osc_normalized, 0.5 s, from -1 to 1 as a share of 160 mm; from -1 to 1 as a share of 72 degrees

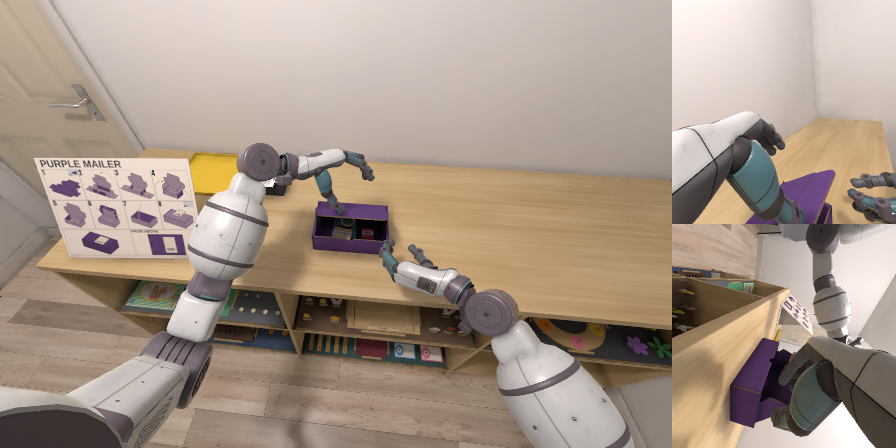R 551 -128 116, 94 15 -32, -12 99 10, 38, tips 21 29 153, 30 88 154, 6 87 155. L 651 11 222, -4 -62 -79, -72 57 -40, 95, tips 21 0 153, 30 -115 154, 6 -115 154. Base. Head 6 50. Camera 124 7 710, 64 6 -76, 10 -100 0

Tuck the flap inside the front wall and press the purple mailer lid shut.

[0.319, -0.183, 0.094, 0.151, 0.413, -0.299, -0.01, -0.001, -0.044, 0.000, 0.000, 0.046, 0.000, 0.000, 0.046, 0.000, -0.065, 0.002, -0.127, -0.034, 0.028, 0.020, -0.61, 0.002, -0.007, 0.001, 0.000, 0.000, 0.000, 0.000, 0.000, 0.000, 0.000, 0.000, 0.000, 0.000, 0.000]
